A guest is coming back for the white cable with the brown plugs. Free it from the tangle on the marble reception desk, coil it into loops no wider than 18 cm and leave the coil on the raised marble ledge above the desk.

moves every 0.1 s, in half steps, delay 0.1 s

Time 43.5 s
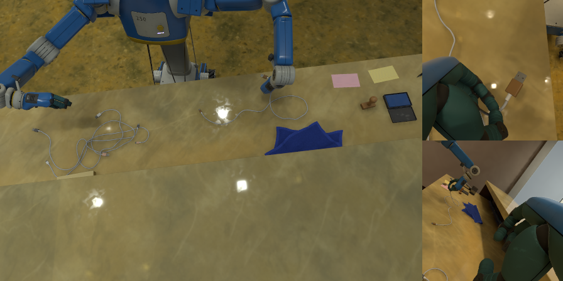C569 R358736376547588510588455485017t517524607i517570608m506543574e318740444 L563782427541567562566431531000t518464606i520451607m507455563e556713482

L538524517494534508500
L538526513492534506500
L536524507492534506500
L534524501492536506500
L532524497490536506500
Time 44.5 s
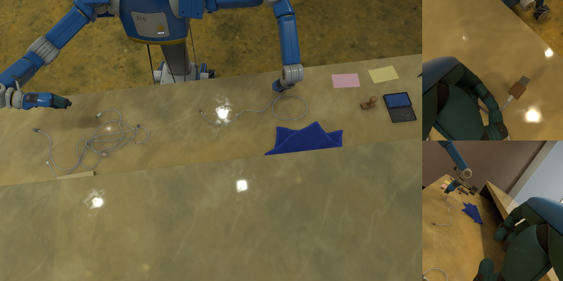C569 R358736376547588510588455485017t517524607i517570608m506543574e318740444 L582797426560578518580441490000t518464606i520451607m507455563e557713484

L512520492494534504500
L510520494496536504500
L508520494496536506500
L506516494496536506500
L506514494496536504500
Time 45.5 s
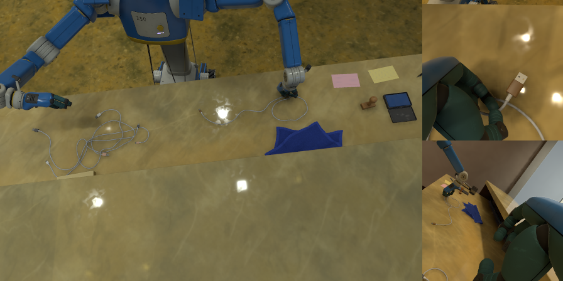C569 R358736376547588510588455485017t517524607i517570608m506543574e318740444 L586807420549584475563446445000t518464606i520451607m507455563e557715484

L500494498498536504500
L498496500498536504500
L498496502498534506500
L498496504500528504500
L498496504500522502500
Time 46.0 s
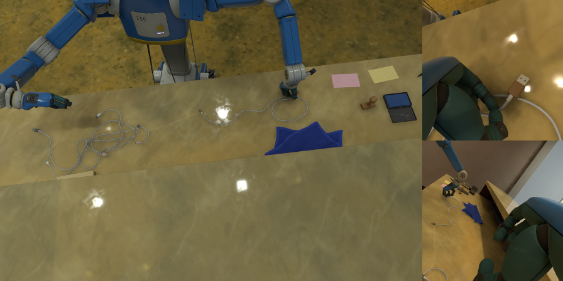C569 R358736376547588510588455485017t517524607i517570608m506543574e318740444 L586806419534585460546448428000t518464606i520451607m507455563e557713486

L498496502500514502500
L498496502500508502500
hold
hold
hold
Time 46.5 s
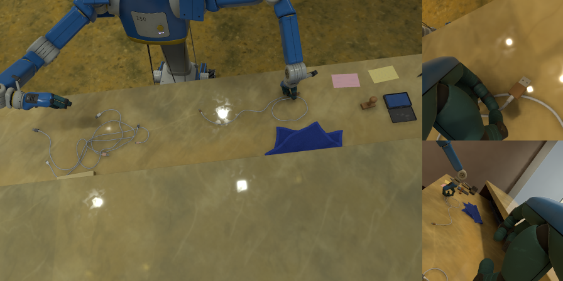C569 R358736376547588510588455485017t517524607i517570608m506543574e318740444 L586806419528586457539449423000t518464606i520451607m507455563e557713486

hold
L500496502
hold
L500496502
hold
hold
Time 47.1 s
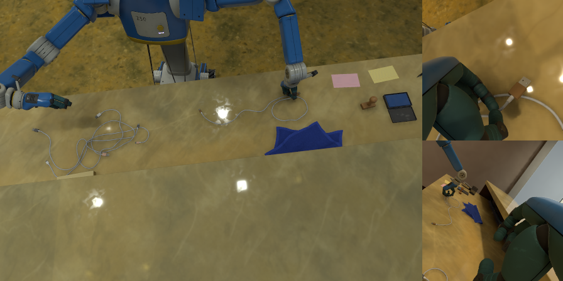C569 R358736376547588510588455485017t517524607i517570608m506543574e318740444 L586806419529586457539449424000t518464606i520451607m507455563e557713486

hold
Lt501492496i502506495m500500501
Lt500498498i500497498m500499503
Lt499506501i498486500m500501505
Lt500509501i498483501m500502509
Lt500509501
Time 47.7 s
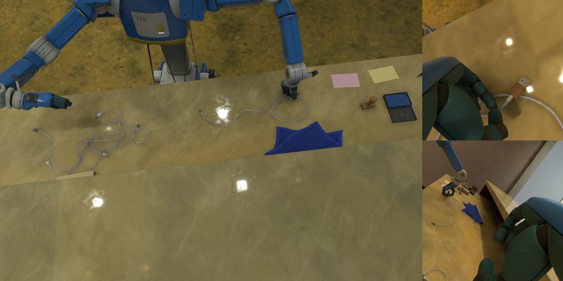C569 R358736376547588510588455485017t517524607i517570608m506543574e318740444 L586806419529586457539449424005t517468607i518440607m507456568e557713486

Lt500505500
Lm500500503
hold
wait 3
L498494502
L498488502
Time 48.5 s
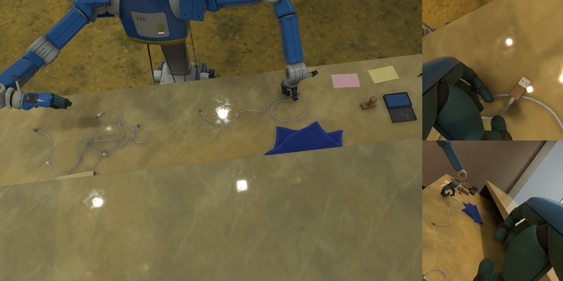C569 R358736376547588510588455485017t517524607i517570608m506543574e318740444 L586806419529586457539449424013t518473607i517433608m507457574e557713486

L498482502
L498472502
L496462502
L486456500500502500500
L470458497502506500500
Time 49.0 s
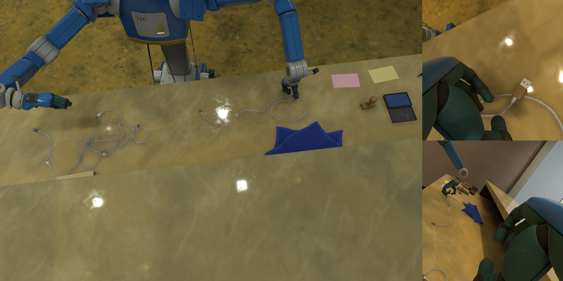C569 R358736376547588510588455485017t517524607i517570608m506543574e318740444 L585800419529586457539449423013t518473607i517433608m507457574e556709488

L452462491504510498500
L434468487508514498500
L420474482510518500500
L408480480512522500500
L404484480514524500500
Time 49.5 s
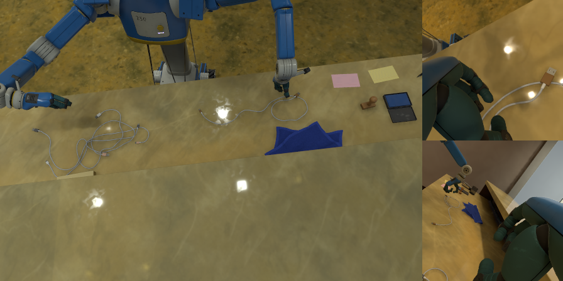C569 R358736376547588510588455485017t517524607i517570608m506543574e318740444 L569792415524588459529454416013t518473607i517433608m507457574e556709487

L402486478516526500500e501526458
L400490478516528500500e499532448
L398490476516528500500
L400498480516528500500
L400498478516528500500
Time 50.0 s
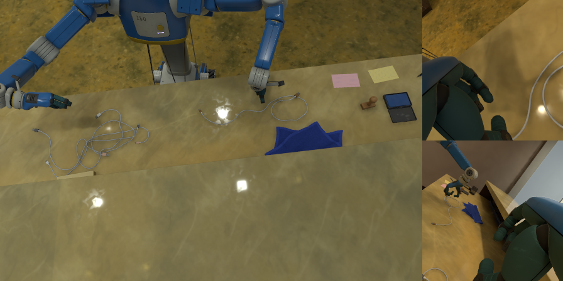C569 R358736376547588510588455485017t517524607i517570608m506543574e318740444 L543790410515594468506467406013t518473607i517433608m507457574e555718474

L398500478516528500500
L400504478516528500500
L400508478518528502500
L400510478518528502500e452536417
Re502498496 L402514478518526504500e444512415
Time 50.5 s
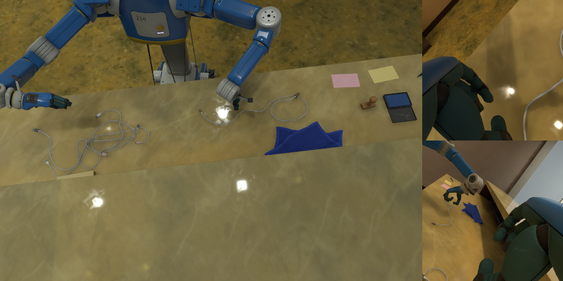C569 R358736376547588510588455485017t517524607i517570608m506543574e318740444 L516792404507598480481482403013t518473607i517433608m507457574e547730453

Re502500498 L404516478516524504500e436496417
L406516478516524502500e429494421
Re500494500 L412516480516522502500e427492427
Re502498498 L428516485514516504500e433492443
L446512489510512502500e449500459
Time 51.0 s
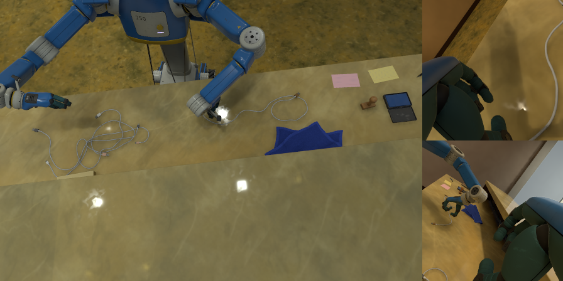C569 R358736376547588510588455485017t517524607i517570608m506543574e317739445 L491797398502600495461496408013t517473607i517433608m507457574e530728433

Re502498498 L464506493506508502500e464504473
L480504498
L492500500500502502500
hold
L502496502500500500500
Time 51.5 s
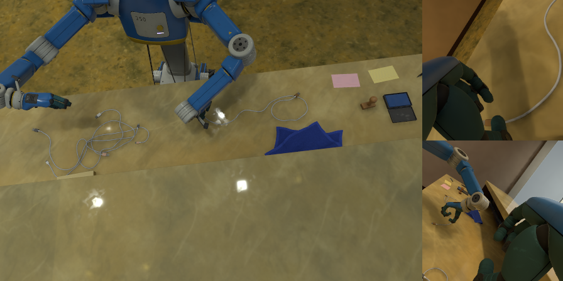C569 R358736376547588510588455485017t517524607i517570608m506543574e317739445 L484799396500600499456500410013t517473607i517433608m507457574e525728430

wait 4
L502500502
hold
hold
hold
L502504504
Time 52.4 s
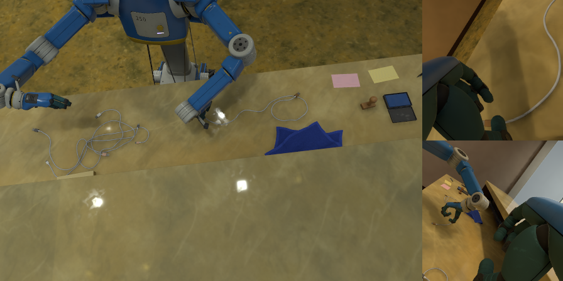C569 R358736376547588510588455485017t517524607i517570608m506543574e317739445 L484799396500600500456500410013t517473607i517433608m507457574e525729430

L502512504
L502522504
L502528506
L502532506
L502532504500500502500
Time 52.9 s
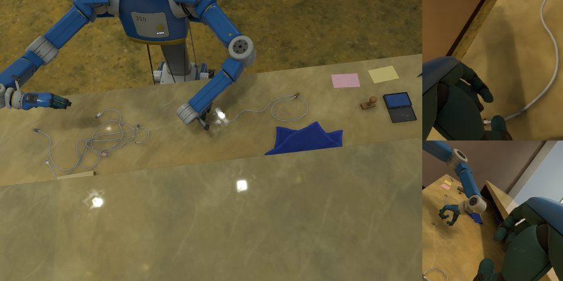C569 R358736376547588510588455485017t517524607i517570608m506543574e317739445 L485806397500600500456500410013t517473607i517433608m507457574e525732429

L500528504
L500522504
L500516502
L500510502
hold
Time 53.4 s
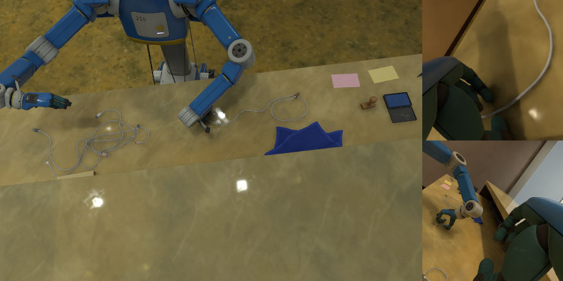C569 R358736376547588510588455485017t517524607i517570608m506543574e317739445 L485812397500600500456500410012t517473607i518434607m507457574e524735429

hold
hold
Lt500495500i500504501
hold
Li500505501
Li500505500
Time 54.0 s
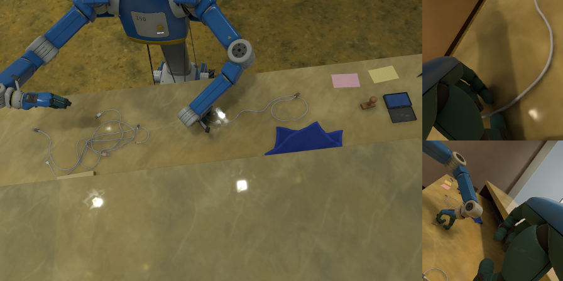C569 R358736376547588510588455485017t517524607i517570608m506543574e317739445 L485812398500600500456500410007t518469607i518437608m507457574e524735429

Lt500499500i501505500
Lt500498500i501505500
Lt500498500i500504501
Lt500497500i500504501
Lt500497500i500504501
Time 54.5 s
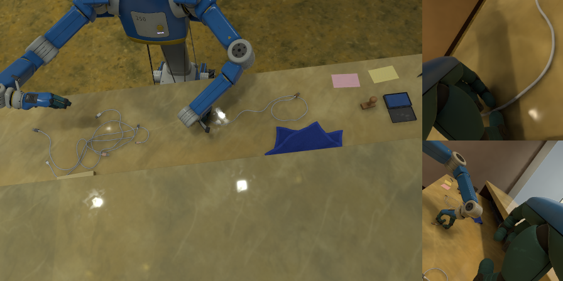C569 R358736376547588510588455485017t517524607i517570608m506543574e317739445 L485812398500600500456500410001t517466607i518443608m507457574e524735429

Lt500497500i500505500
Lt500497500i501505500
Lt500497500i501505500
Li501505499
Lt500496500
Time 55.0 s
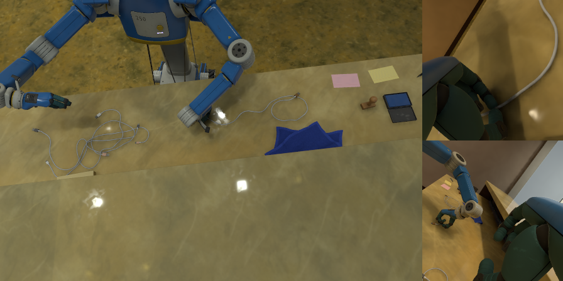C569 R358736376547588510588455485017t517524607i517570608m506543574e317739445 L484812398500600500456500410000t518463607i519448608m507457574e524735429

Lt500495499i501505498
Lt500499499i500501499
L502502500t500497498i500504498m500500499
Lt501494496i501506496m500500497
Lt501492496i502508496
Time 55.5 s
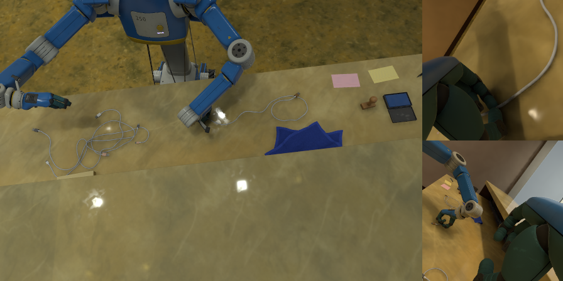C569 R358736376547588510588455485017t517524607i517570608m506543574e317739445 L485812397500600500456500410000t518461607i519449608m507457573e524735429

Lm500500497
Lm500500497
Lt500493497m500500497
Lm500500497
Lm500500497
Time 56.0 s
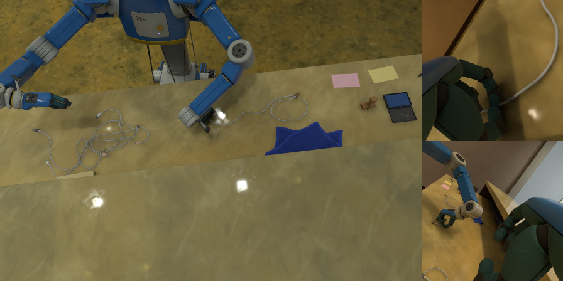C569 R358736376547588510588455485017t517524607i517570608m506543574e317739445 L484812397500600500456500410000t518460606i524452607m507457569e524735429

Lm500500497
Lt501493496m500500497
Lm500500497
Lm500499498
Lm500499498
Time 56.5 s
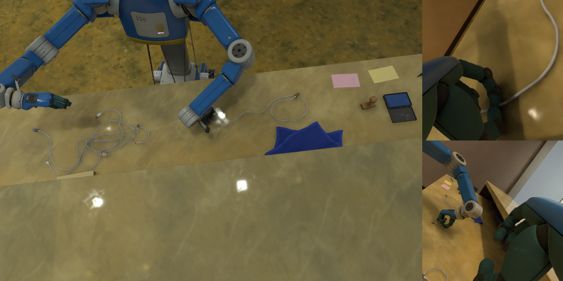C569 R358736376547588510588455485017t517524607i517570608m506543574e317739445 L485812397500600500456500410000t518459606i524452607m507456564e524735429

L502496502m500499499
L502490502m500499499
L500480502
L500472502
Re502498500 L502466502498500502500e506478502
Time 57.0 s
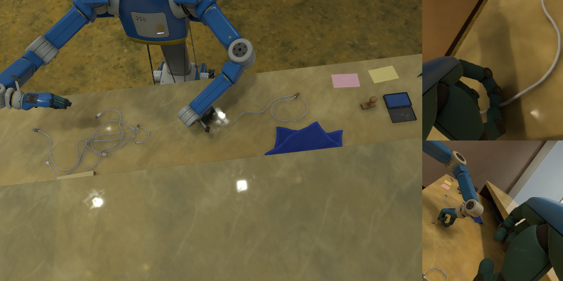C569 R358736376547588510588455485017t517524607i517570608m506543574e317739445 L485809397500600500456500410000t517459606i524452607m507455563e525734430

Re506502494 L506458504492498508500
L512454504488496512500
L518444506482494516500
L522434508478494516500
L526424508476492512500
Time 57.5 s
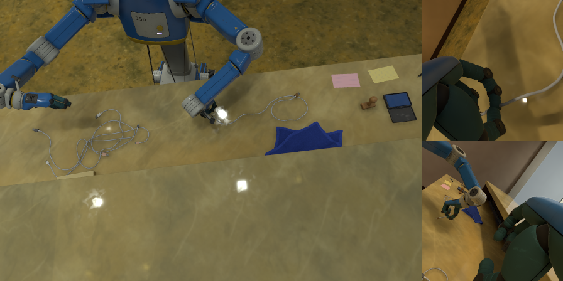C569 R358736376547588510588455485017t517524607i517570608m506543574e318740444 L488795398489598486460483410000t517459606i524452607m507455563e535725438

L524422508480492506500
L514450506488496502500
L504480502
hold
hold
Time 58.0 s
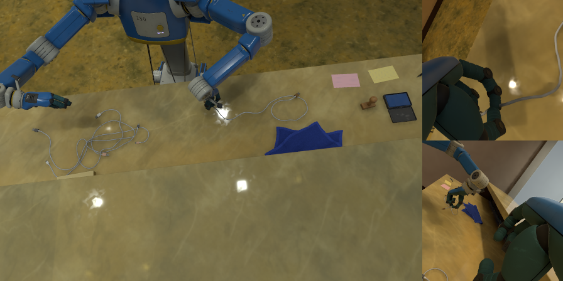C569 R358736376547588510588455485017t517524607i517570608m506543574e318740444 L491785398488596476464473411000t517459606i524452607m507455563e540719445

hold
hold
hold
hold
hold
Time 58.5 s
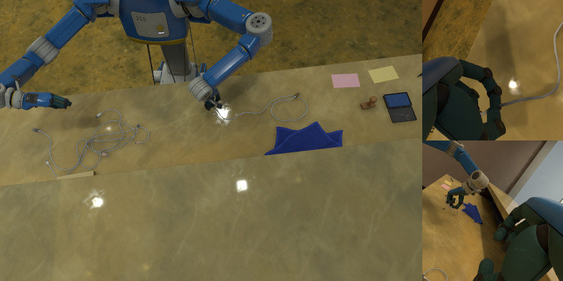C569 R358736376547588510588455485017t517524607i517570608m506543574e318740444 L491785398488596476464473411000t517459606i524452607m507455563e540719445

hold
L512460506490494502500e516476524
L524422510480488504500e529454551
L530406513476486504500e531456559
L532412511476486502500
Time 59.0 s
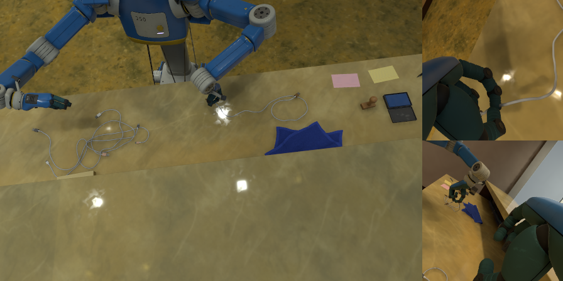C569 R358736376547588510588455485017t517524607i517570608m506543574e318740444 L495772399488593464470462412000t517459606i524452607m507455563e545712453

L542424501478480500500
L550436493480476500500
L558444489482472500500
L564448487482470500500
L564452485482470500500
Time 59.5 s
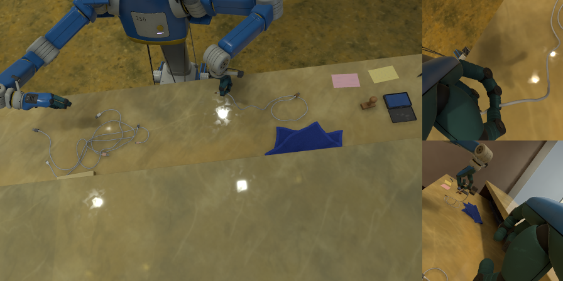C569 R358736376547588510588455485017t517524607i517570608m506543574e318740444 L509755396499584446490446417000t517459606i524452607m507455563e550707467

L566452483482468502500
L564454481484468502500
L566452481484468502500
L566454483484468502500
L566452483484468502500
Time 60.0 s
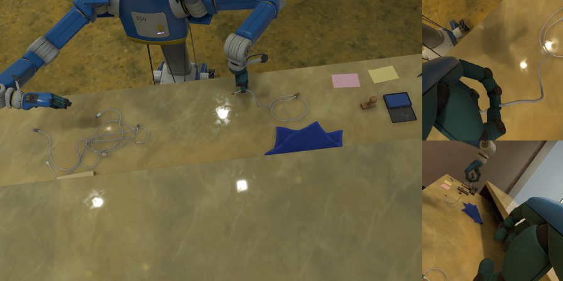C569 R358736376547588510588455485017t517524607i517570608m506543574e318740444 L528743391515575436515434427000t517459606i524452607m507455563e552705475

L566452481484468502500
L566452481484468502500
L566454481484468502500
L566454481484466502500
L560462481484466502500
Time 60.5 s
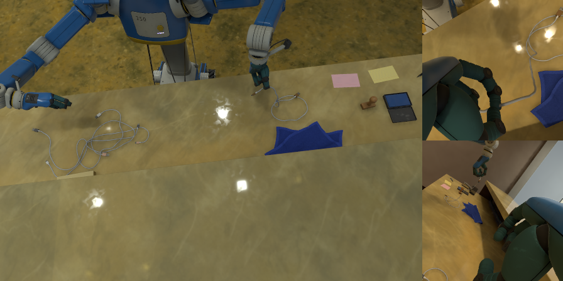C569 R358736376547588510588455485017t517524607i517570608m506543574e318740444 L547731385534566433536425445000t517459606i524452607m507455563e553704477

L554472479486468502500
L544488475490468504500e494496482
L535502473492466504500
L528510475492464504500
L528514477492464504500
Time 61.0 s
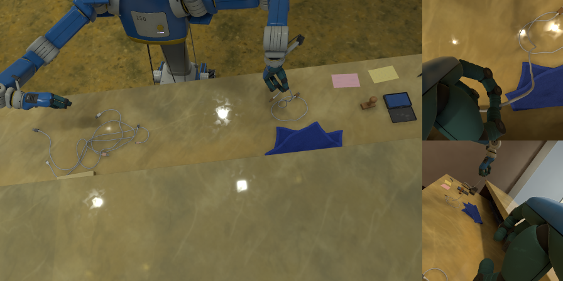C569 R358736376547588510588455485017t517524607i517570608m506543574e318740444 L560729378552562441553423466000t517459606i524452607m507455563e551704472

L530514479492466504500
L532516481492466504500
L532516483490466504500
L532514485490464504500
L532512487492464506500
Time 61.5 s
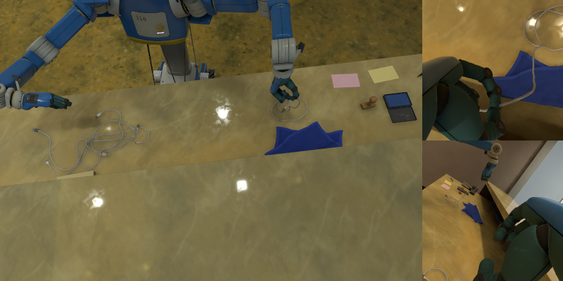C569 R358736376547588510588455485017t517524607i517570608m506543574e318740444 L569734373566560455564423492000t517459606i524452607m507455563e550706467

L534512487490466504500
L534514491490466504500
L534514493490466504500
L534514495490466504500
L536514497490466504500
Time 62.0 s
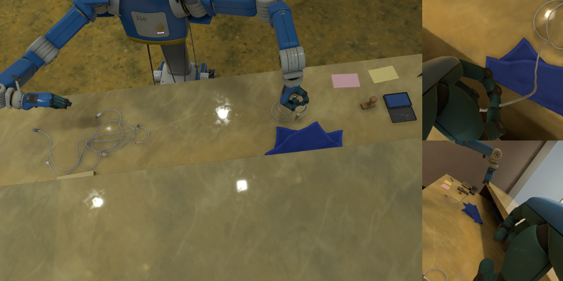C569 R358736376547588510588455485017t517524607i517570608m506543574e318740444 L579738371575560473565427519000t517459606i524452607m507455563e549708463

L536512499490466504500
L536512501490466504500
L536514503490466504500
L536514505488468504500
L536512509488468504500
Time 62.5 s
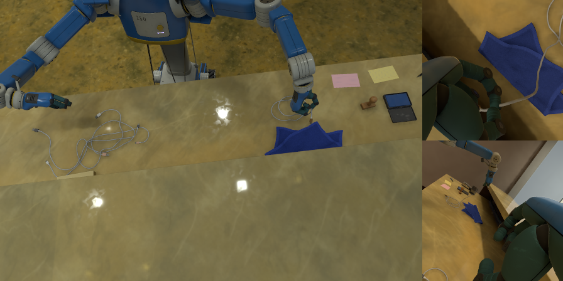C569 R358736376547588510588455485017t517524607i517570608m506543574e318740444 L590743371578562492558432546000t517459606i524452607m507455563e549710460

L536512511490466504500e494498492
L534514513490466506500e496502490
L534510513488466506500e498506494
L534514515488466504500
L534514519490466504500
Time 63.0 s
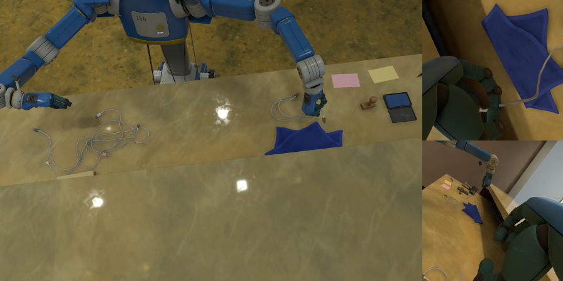C569 R358736376547588510588455485017t517524607i517570608m506543574e318740444 L600748374575566511542441569000t517459606i524452607m507455563e548711460

L532512521490468506500
L530512521490468506500
L530512523490466506500
L530514527490466506500
L528512527490466506500
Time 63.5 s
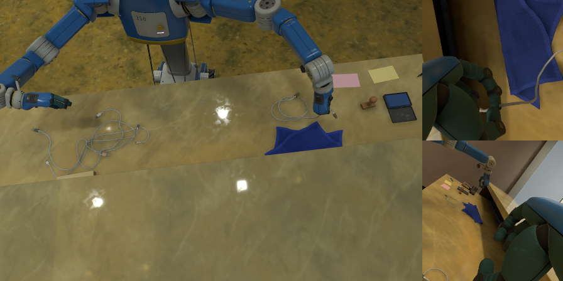C569 R358736376547588510588455485017t517524607i517570608m506543574e318740444 L608753380565571527521450584000t517459606i524452607m507455563e549713460

L525512528490466506500
L523514530492466508500
L523512532492466508500
L519512532492466508500
L519512534494466508500
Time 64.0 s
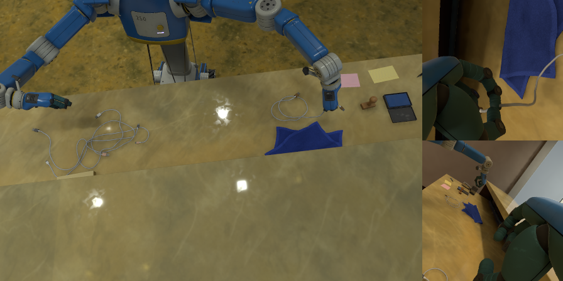C569 R358736376547588510588455485017t517524607i517570608m506543574e318740444 L614757389549578539496457590000t517459606i524452607m507455563e550715461

L517512536494466508500
L515514536494466508500
L513514536494466508500
L511514538494466508500
L509512538496466508500
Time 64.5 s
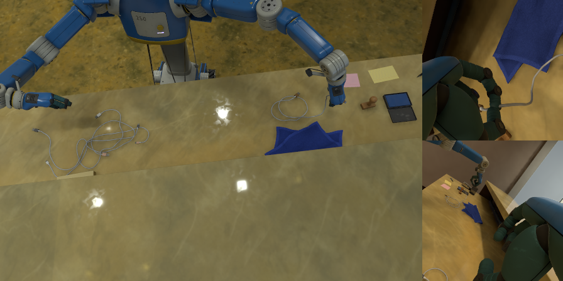C569 R358736376547588510588455485017t517524607i517570608m506543574e318740444 L618762398529583547471461587000t517459606i523452607m507455563e551716463

L505512538496466510500
L503512536498466510500
L501512540498466510500
L497514538498466510500
L497512538500466510500
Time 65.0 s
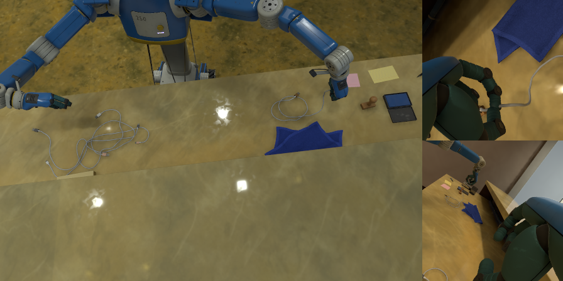C569 R358736376547588510588455485017t517524607i517570608m506543574e318740444 L619767408505586550448459575000t517459606i523452607m507455563e552717465

L495512536500466510500
L491514536500466510500
L489514536502464510500
L487510532504468510500
L492506522502480506500
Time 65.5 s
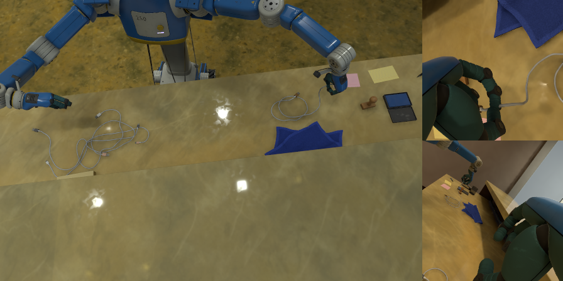C569 R358736376547588510588455485017t517524607i517570608m506543574e318740444 L616771416481585549431453555000t517459606i523452607m507455563e553718467

hold
hold
hold
hold
L496496502
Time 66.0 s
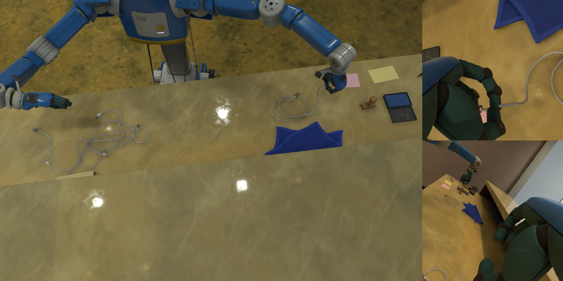C569 R358736376547588510588455485017t517524607i517570608m506543574e318740444 L616772417479585549430452553000t517459606i523452607m507455563e554718468

L494494502
hold
L496496504
hold
hold
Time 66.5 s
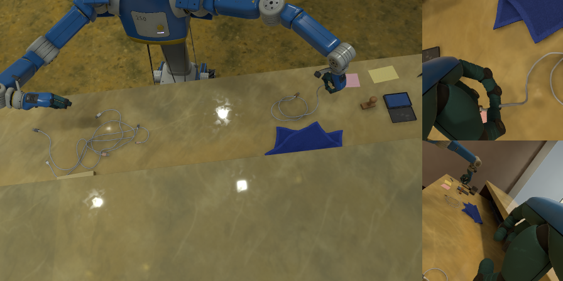C569 R358736376547588510588455485017t517524607i517570608m506543574e318740444 L615772417479585549430452553000t517459606i523452607m507455563e554718469

L492502510502486504500
L484510520504470508500
L478514526506466508500e500498502
L475516528506466508500
L473516528506466510500
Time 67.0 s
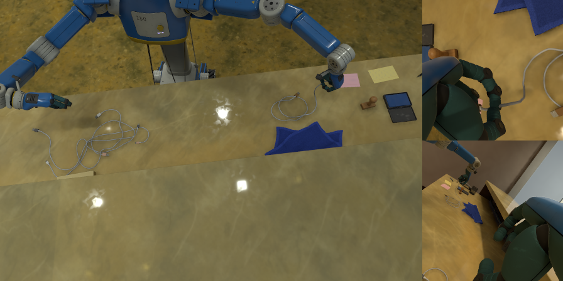C569 R358736376547588510588455485017t517524607i517570608m506543574e318740444 L611775422463581545423446534000t517459606i523452607m507455563e554718470

L473518528508466510500
L472518525510466508500
L470520523510466508500
L468520521510466508500
L466520519510466506500
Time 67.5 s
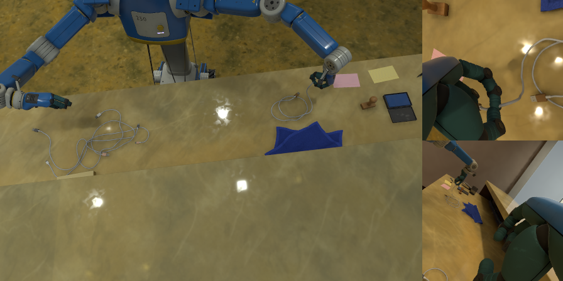C569 R358736376547588510588455485017t517524607i517570608m506543574e318740444 L603781427443574536422438504000t517459606i523452607m507455563e555719472

L466520517512466504500
L464520513512466506500
L462522511512466504500
L462524509512466502500
L462524507512468502500
